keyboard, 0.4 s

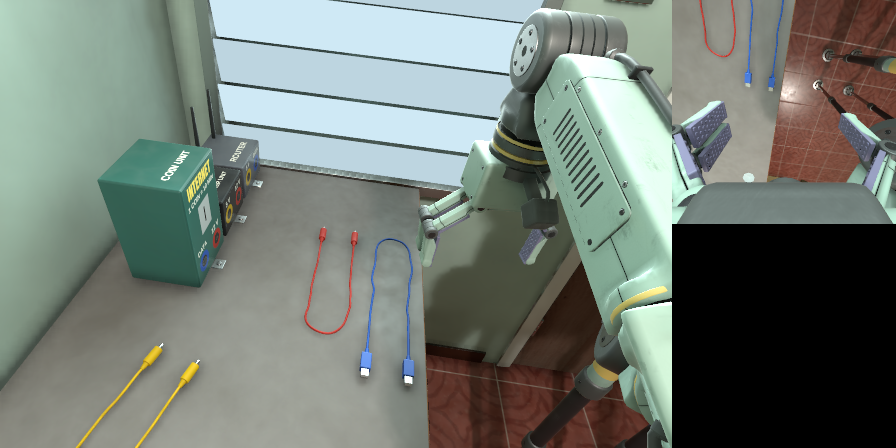R 202 352 360, -2 100 -2, 100 2 3, 120. Base. Camera 597, 5 65 75, 100 -8 0

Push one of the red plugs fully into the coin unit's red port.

B 23 -72 -9.3
